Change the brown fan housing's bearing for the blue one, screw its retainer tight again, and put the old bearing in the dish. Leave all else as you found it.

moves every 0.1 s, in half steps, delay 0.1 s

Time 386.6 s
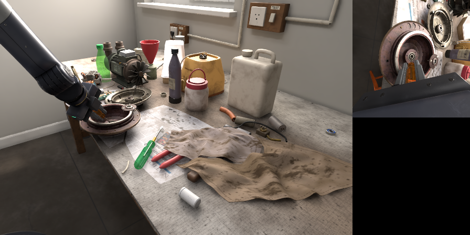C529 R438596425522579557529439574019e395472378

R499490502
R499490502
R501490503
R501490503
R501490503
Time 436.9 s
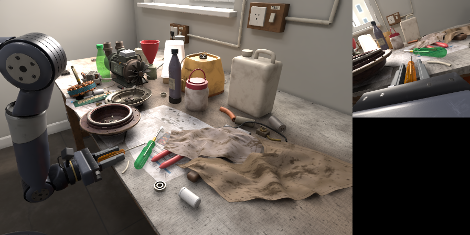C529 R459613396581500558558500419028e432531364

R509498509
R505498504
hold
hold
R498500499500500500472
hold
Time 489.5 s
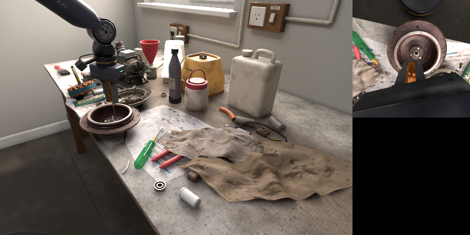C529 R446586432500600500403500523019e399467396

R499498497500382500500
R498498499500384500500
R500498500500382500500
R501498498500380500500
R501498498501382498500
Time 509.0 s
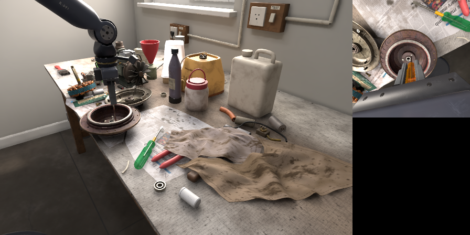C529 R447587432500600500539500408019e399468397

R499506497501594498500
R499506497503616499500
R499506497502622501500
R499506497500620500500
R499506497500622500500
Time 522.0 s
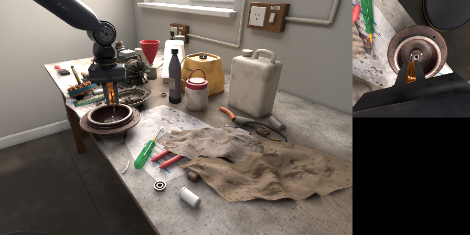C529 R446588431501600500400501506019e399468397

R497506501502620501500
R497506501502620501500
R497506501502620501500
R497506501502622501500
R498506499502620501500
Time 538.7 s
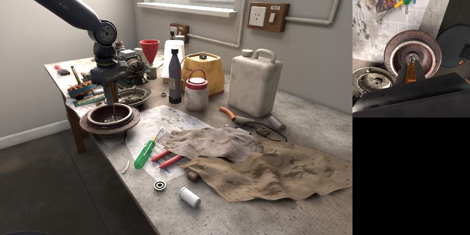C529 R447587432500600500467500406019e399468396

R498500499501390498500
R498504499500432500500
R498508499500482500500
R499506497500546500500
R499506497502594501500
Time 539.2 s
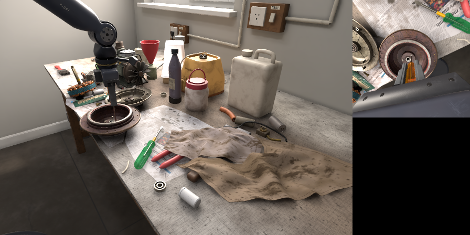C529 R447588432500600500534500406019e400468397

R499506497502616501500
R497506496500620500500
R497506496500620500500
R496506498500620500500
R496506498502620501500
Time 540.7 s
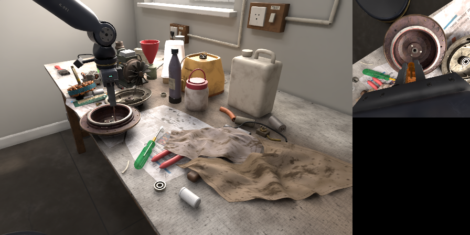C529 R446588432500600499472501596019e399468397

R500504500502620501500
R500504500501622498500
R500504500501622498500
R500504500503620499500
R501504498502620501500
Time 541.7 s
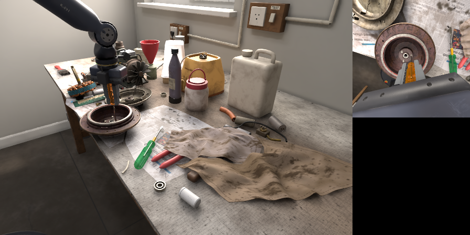C529 R447588432500600500588500453019e399468397

hold
R498504499500506500500
hold
hold
hold
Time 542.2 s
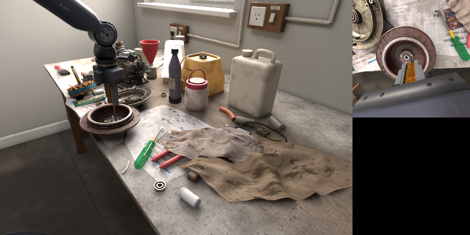C529 R447588432500600500576500436019e400469397

R499500497
R499494497500494500500
R498494499500452500500
R497496501500406500500
R498498499500386500500
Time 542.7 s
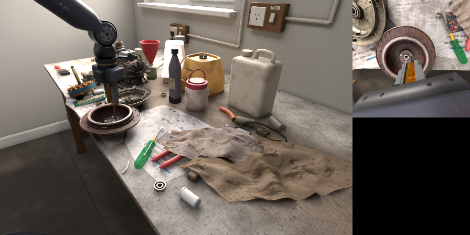C529 R447588432500600500590500457019e399468397

R498498499500382500500
R499498497502382501500
R497498496502382501500
R497498496500382500500
R498498499500382500500
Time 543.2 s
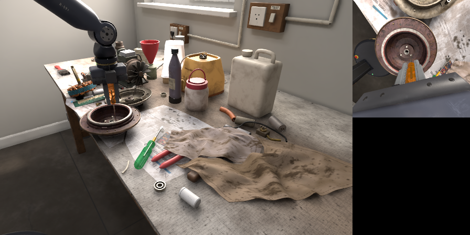C529 R446588432500600500585500553019e399468397

R498498499500382500500
R497498496500382500500
R497498496500382500500
R499498497500382500500
R500498496500382500500
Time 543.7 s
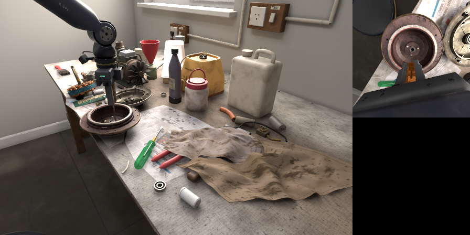C529 R446588432500600500478500598019e399468397

R500500496500382500500
R499500497501382498500
R501498498501382498500
R501496498500382500500
R501498498500382500500
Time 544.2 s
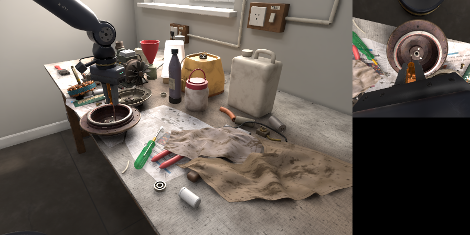C529 R446588432500600500403500523019e399468396

R499498497500382500500
R499498497500382500500
R501498498500382500500
R501498498500380500500
R500498500501382498500
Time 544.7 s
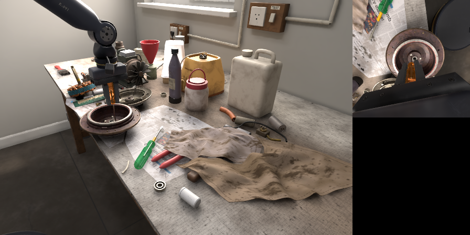C529 R447588432500600500437500422019e399468396

R500498500501382498500
R498498499500382500500
R498500499500390500500
R498504499500432500500
R499508497500484500500
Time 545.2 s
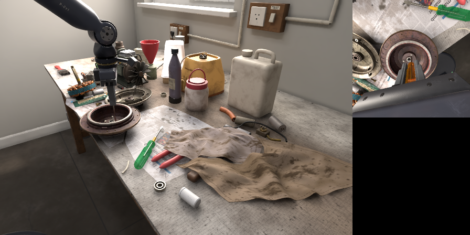C529 R447588432500600500536500407019e400468397

R499506497500546500500
R499506497500594500500
R499506497500614500500
R497506496500620500500
R497506496500620500500
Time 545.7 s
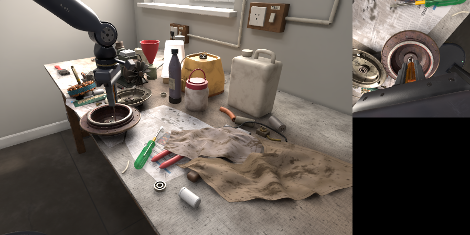C529 R447588432500600500483500401019e400469397

R497506496500620500500
R497506496500620500500
R497506496500622500500
R496506498500620500500
R496506498500622500500
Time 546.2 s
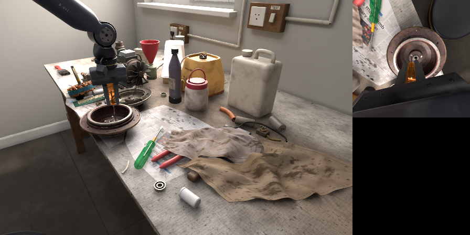C529 R446588432500600500404501472019e399468397

R496506498502620501500
R498506499502622501500
R498506499501622503500
R498506499501620503500
R498506499502620501500
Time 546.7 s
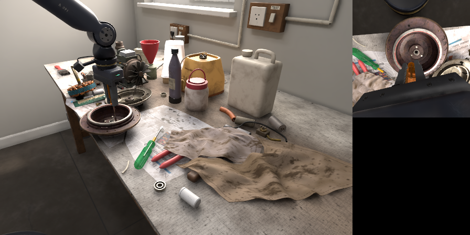C529 R446588432500600500442500582019e400468397

R497506501500620500500
R497506501500620500500
R498506499502620501500
R500506500502620501500
R500506500502622501500
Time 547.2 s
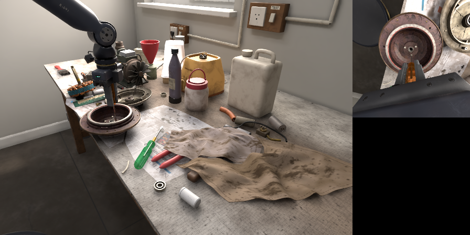C529 R446588432500600500548500588019e400469397

R500506500501620498500
R500506500501620498500
R500506500502620501500
R501506498502622501500
R501506498501620498500
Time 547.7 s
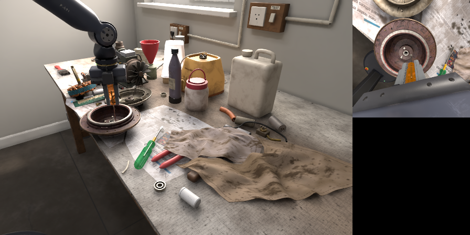C529 R447588432499600500600501495019e400469397

R501506498501614498500
R498504499501572498500
R498504499500526500500
hold
hold
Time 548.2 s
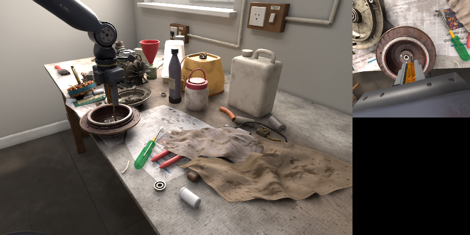C529 R447588432500600500577500436019e400469397

R499500497
R499494497503494499500
R498494499501452498500
R498496499500408500500
R498498499500390500500
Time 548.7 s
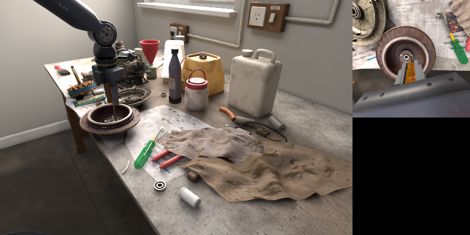C529 R446588432501600500590500457019e399468397

R498498499500386500500
R498498499500386500500
R498498499500386500500
R497498496500386500500
R497498496500384500500
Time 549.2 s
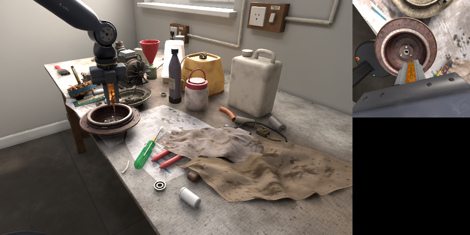C529 R446588432500600500587500550019e399468397

R499498497500384500500
R499498497500386500500
R499498497500386500500
R499498497500384500500
R499498497500386500500
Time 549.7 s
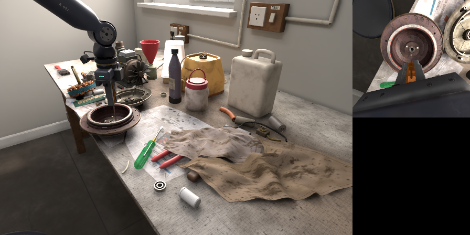C529 R446588432500600500485500599019e399468397

R499500497500394500500
R497504496500434500500
R499508497500484500500
R498506499501544498500
R498506499501592498500
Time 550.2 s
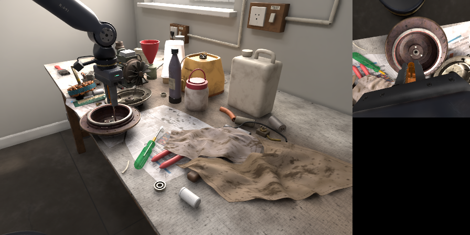C529 R446588432500600500431500573019e400468397

R498506499500612500500
R498506499502618501500
R498506499502618501500
R498506499500616500500
R500506500499618502500
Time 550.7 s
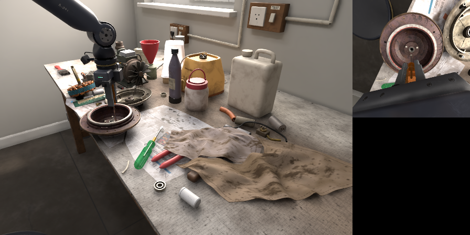C529 R446588432500600500533500594019e399468397

R500506500500616500500
R499506497500618500500
R499506497500618500500
R499506497502618501500
R499506497500616500500
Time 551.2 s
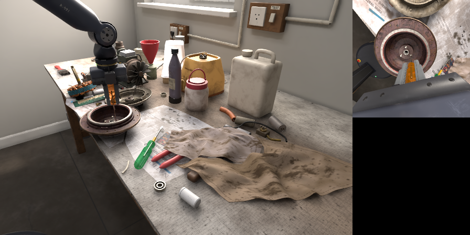C529 R447588432500600500599500515019e400469397

R499506497500618500500
R499506497500610500500
R499506497500568500500
R497506496500526500500
hold
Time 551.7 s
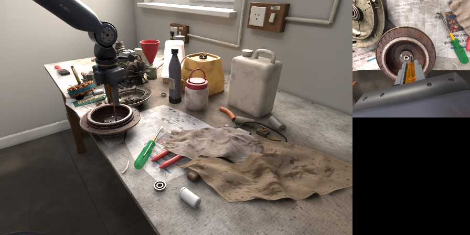C529 R447588432500600500577500436019e400469397

hold
R498506499499502502500
hold
R497502496
R497498496500492500500
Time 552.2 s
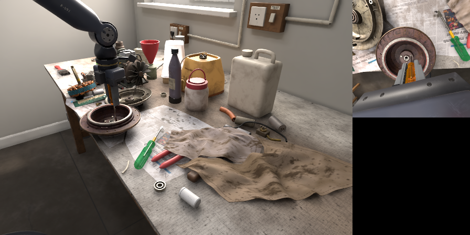C529 R447588432500600500576500436019e400469397

R496494498500452500500
R496492498500412500500
R498488499500398500500
R498486499500394500500
R498484499500392500500
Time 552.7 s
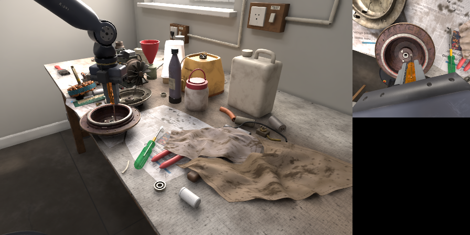C529 R447587432500600500599500484019e399468397

R496484498500392500500
R496488498500394500500
R496492498500394500500
R496496498500394500500
R498498499500394500500
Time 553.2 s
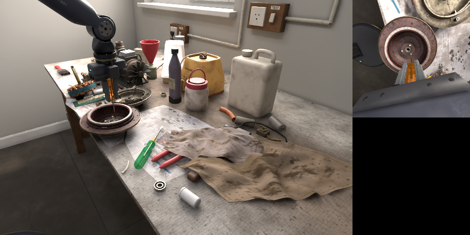C529 R446584432500600500557500582019e398466396

R499500497500394500500
R499500497500394500500
R498498499500392500500
R498498499500392500500
R499498497500394500500
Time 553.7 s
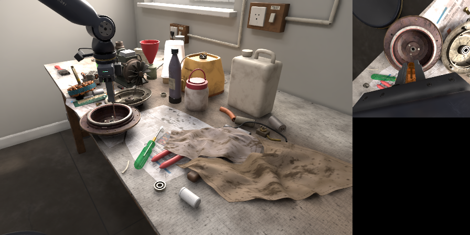C529 R446584432500600500460500592019e398466396

R499500497500394500500
R499502497500394500500
R499502497500394500500
R499502497501392498500
R501502498501394498500
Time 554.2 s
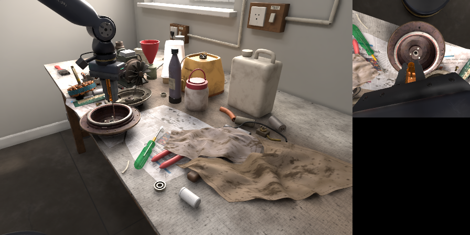C529 R446585432500600500401500515019e398466396

R501502498500394500500
R501502498500404500500
R499500497500442500500
hold
hold
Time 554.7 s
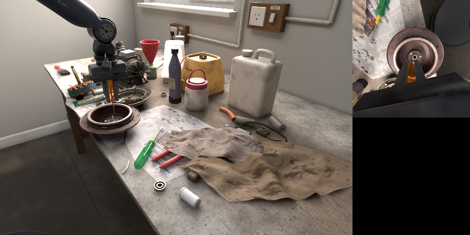C529 R446586432500600500418500443019e398467396

hold
hold
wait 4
R496504503491498491500
R495510506481498484500
R492510512477500483500
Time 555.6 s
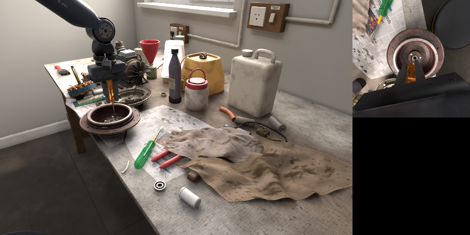C529 R445587433505600493418500442019e397468399

R492508512480500486500
R493508506486500491500
R496506500
hold
hold
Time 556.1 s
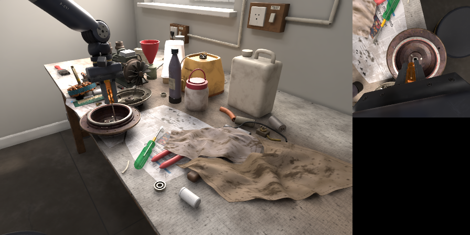C529 R444589435513598483418500443019e395470404

hold
R499502497500508500500
R499502497502522501500
R501502498501532503500
R503502499499534502500
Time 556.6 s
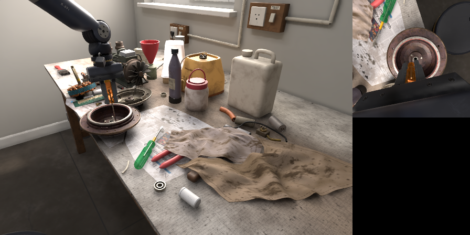C529 R444589435511598482413501452019e395470404

R504500500500536500500
R504500500500534500500
R505500498500534500500
R504500497500536500500
R499498497500496500500
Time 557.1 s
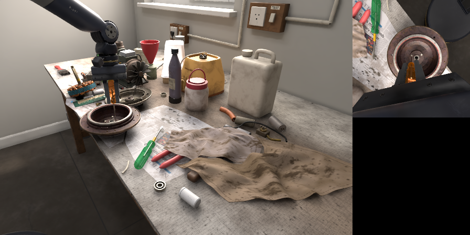C529 R446589435503598479402499482019e398474405

hold
hold
hold
hold
R500500491513500502500
R502504486525500503500
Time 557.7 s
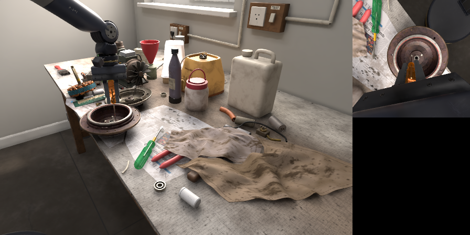C529 R446589435504598479403499478019e398474405

R503512479529500505500
R504518482524500505500
R503524488514500502500
R500528496
hold
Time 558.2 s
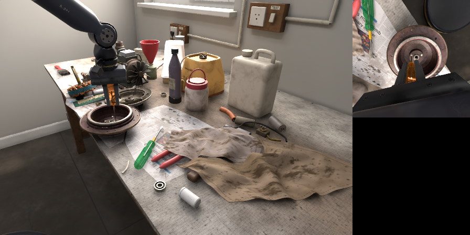C529 R446589431500600501403500477019e400469397

hold
hold
hold
hold
R499530497500506500500
R499530497500510500500
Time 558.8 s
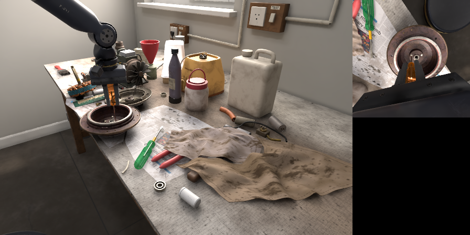C529 R446589432500600500402500479019e400469397

R499530497500512500500
R499530497500512500500
R499530497500512500500
R499530497500514500500
R499530497501514498500
